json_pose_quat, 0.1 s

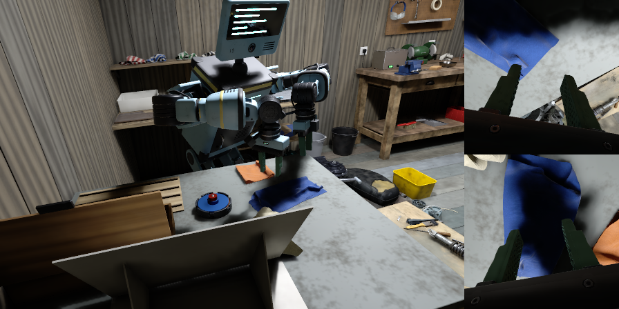R 542 -262 129, -2 3 -100, -98 -20 1, 46. L 541 -66 135, 8 0 -100, -22 98 -2, 46. Base. Camera 1079 -857 558, -70 57 -42, 65 75 -7
{"right": {"position": [0.542, -0.262, 0.129], "rotation": [0.006, -0.775, 0.632, 0.016], "gripper": 0.046}, "left": {"position": [0.541, -0.066, 0.135], "rotation": [0.038, -0.110, 0.993, -0.004], "gripper": 0.046}, "base": [0.000, 0.000, 0.000]}

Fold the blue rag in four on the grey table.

{"right": {"position": [0.549, -0.252, 0.128], "rotation": [0.005, -0.816, 0.578, 0.017]}, "left": {"position": [0.538, -0.062, 0.131], "rotation": [0.050, -0.077, 0.996, -0.004]}}
